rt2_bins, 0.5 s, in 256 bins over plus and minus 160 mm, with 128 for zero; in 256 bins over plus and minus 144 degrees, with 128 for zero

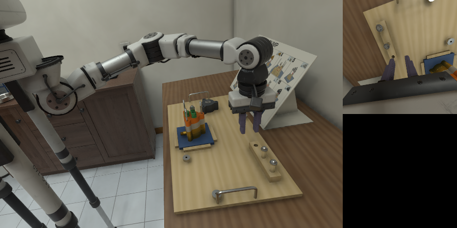R 728 -311 131, -1 0 -100, -91 42 1, 28. Base. Camera 377 -665 504, 27 81 -52, 90 -41 -17

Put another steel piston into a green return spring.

0 139 98 108 128 128 131 191 128 128 128
